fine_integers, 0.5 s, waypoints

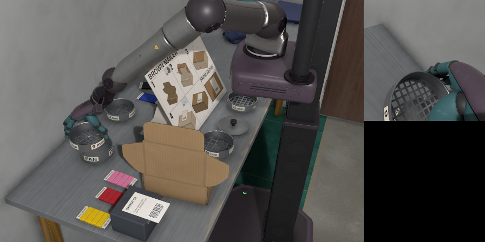R 575 343 127, 0 0 -100, 99 15 0, 96, tips 16 -20 119, 21 110 122, 4 109 125, -13 106 122, -28 102 103. Base. Camera -8 1267 956, 22 -77 -59, -96 -27 -1
57458,34254,12696,-20447,-23825,-23,9600,1583,-2027,11857,2143,11003,12204,373,10917,12469,-1258,10585,12179,-2809,10242,10337,0,0,0

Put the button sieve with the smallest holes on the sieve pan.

57888,29076,9289,-22102,-22281,-8,9600,1280,-460,12272,2043,9283,12605,465,9959,12568,-1171,10121,12273,-2810,10288,10311,5,-8,0
